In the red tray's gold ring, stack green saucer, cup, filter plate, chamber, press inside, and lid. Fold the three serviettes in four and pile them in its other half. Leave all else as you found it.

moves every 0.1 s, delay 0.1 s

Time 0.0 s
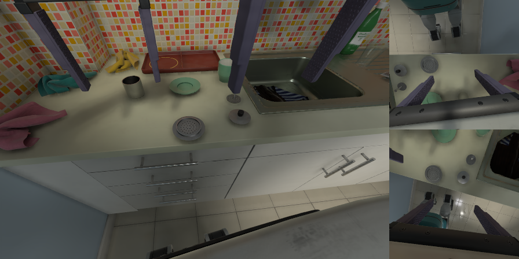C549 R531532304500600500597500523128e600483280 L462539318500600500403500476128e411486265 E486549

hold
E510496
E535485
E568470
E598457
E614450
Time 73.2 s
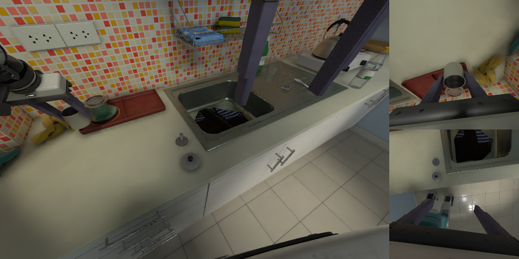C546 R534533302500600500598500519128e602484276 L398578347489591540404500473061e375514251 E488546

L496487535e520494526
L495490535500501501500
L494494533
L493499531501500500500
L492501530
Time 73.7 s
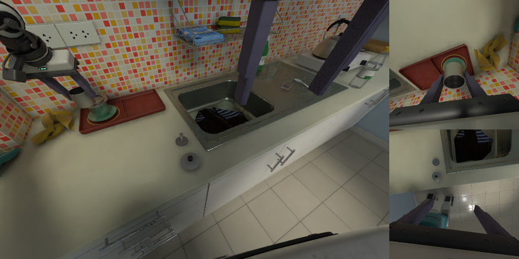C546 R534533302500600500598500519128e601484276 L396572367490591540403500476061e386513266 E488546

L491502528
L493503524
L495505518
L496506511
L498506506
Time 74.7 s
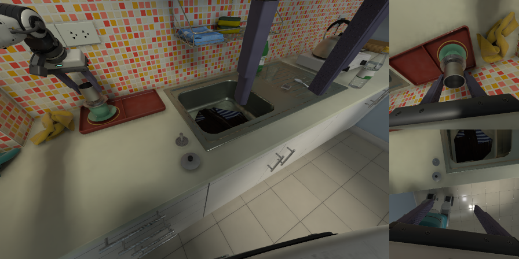C546 R534533302500600500598500519128e602484276 L392576382490591541403500476061e399520279 E488546

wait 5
L499501499
L499502499
L499504500
L500505500
L500505500
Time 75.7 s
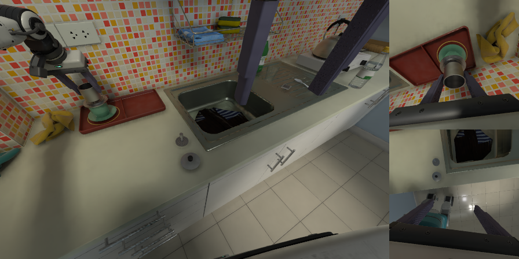C546 R534533302500600500598500519128e602484276 L392577382490591541403500475061e399520279 E488546

L500504500
L500504500
L500503500
L500503500
hold
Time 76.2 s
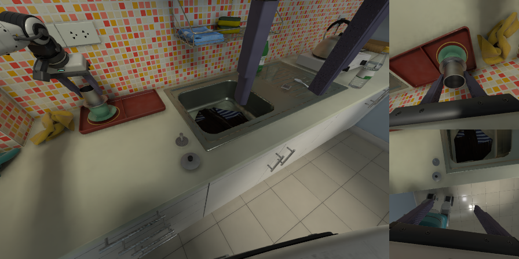C546 R534533302500600500598500519128e602484276 L391580382490591541403500475061e398521279 E488546

L500502500
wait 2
L500502500500500500524
L501501500
hold
L500500500
hold
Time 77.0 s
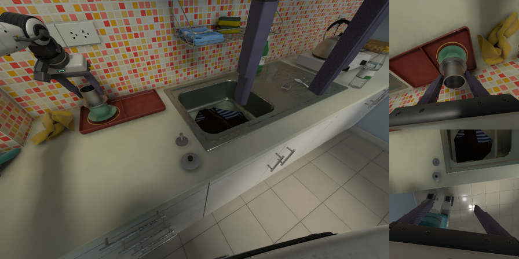C546 R534533302500600500598500519128e602484276 L392580382490590541403500475080e398521279 E488546

hold
hold
hold
L500498500
L501496499
L501494497
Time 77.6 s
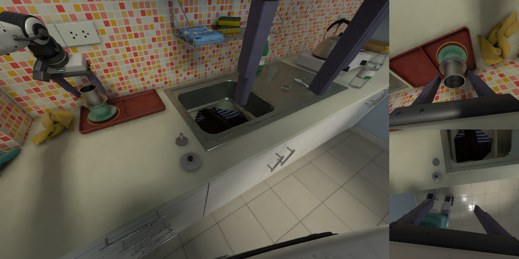C546 R534533302500600500598500519128e602484276 L392579382490590541403500475085e398521279 E488546

L501492496
L501489495
L501486493
L502483492
L503482492
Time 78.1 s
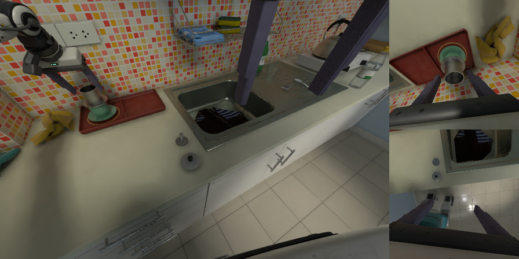C546 R534533302500600500598500519128e602484276 L392573379489590541403500475085e396518276 E488546

L502483493
L501486493
L501490495
L501494497
L501497499
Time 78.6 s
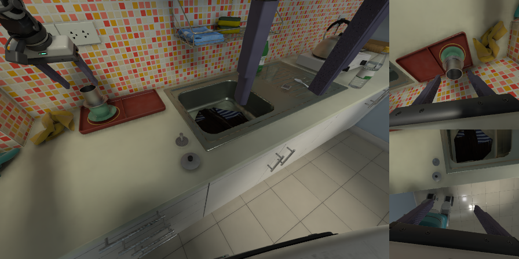C546 R534533302500600500598500519128e602484276 L393566375490590541403500475085e394514273 E488546

hold
L500500500
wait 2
L504501498500501500497
L510503496500502500500
L518505493500503500500
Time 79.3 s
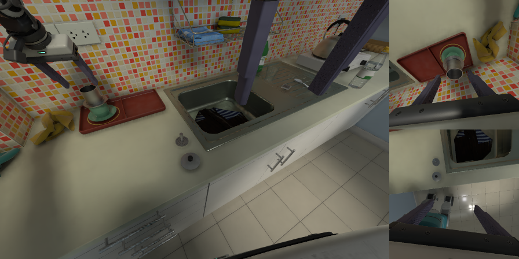C546 R534533302500600500598500519128e602484276 L394565375490590541403500476085e393513273 E488546

L525507490500504500497e494494492
L532509487500505500497
L536509485499506500497
L538510485499506500497
L538510485500507499497
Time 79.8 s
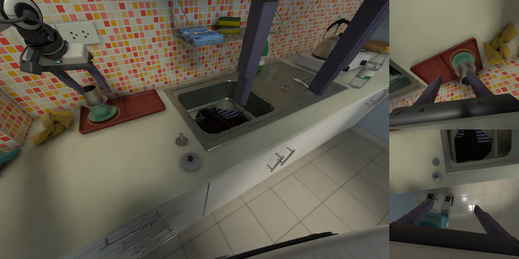C546 R534533302500600500598500519128e602484276 L409569369493590542401499484078e390511269 E488546

L538510485500507499497
L537510485500506500497
L538510485500506500497
L538510485499507499497
L538510485499507499497e507496504
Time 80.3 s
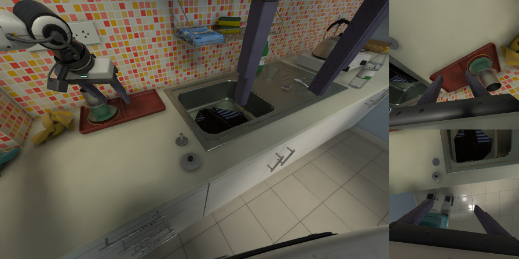C546 R534533302500600500598500519128e602484276 L430575360498590543400499496070e390510269 E488546

L538511485500506500497
L538510485500506500497
L538511485499507500497
L538511485499507499497
L538510484500507499497
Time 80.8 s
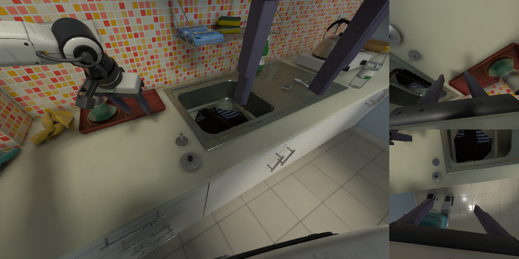C546 R534532302500600500598500519128e601484276 L451581352503591542400500509063e395509272 E488546

L537510484500506500497
L538510485500506500497
L538510485500507500497
L537510485500507500497e518498510
L533509487500505499497e517498509
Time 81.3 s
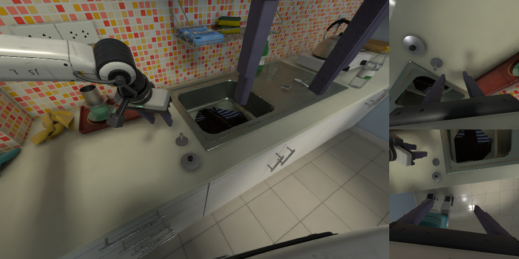C546 R534533302500600500598500519128e601484276 L472586343509591542402500521055e403509278 E488546

L528507489500504499497e515499508
L520506491500504500497
L512504495500503500497
L506502498500501500497
L501500500500500500497
